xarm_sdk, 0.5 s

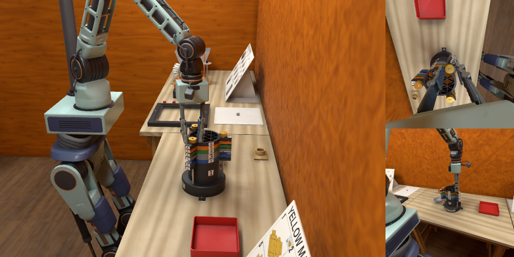R 418 -206 220, 0 0 -100, -97 -25 0, 34. Base. Camera 505 -1315 718, -7 92 -39, 100 7 -1
arm.set_servo_cartesian([417.8, -205.7, 220.0, -180.0, -0.2, -75.6])
arm.set_gripper_position(210)
base.move(0.0, 0.0, 0.0)

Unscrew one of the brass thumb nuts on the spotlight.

arm.set_servo_cartesian([417.8, -205.7, 220.0, -180.0, -0.1, -140.4])
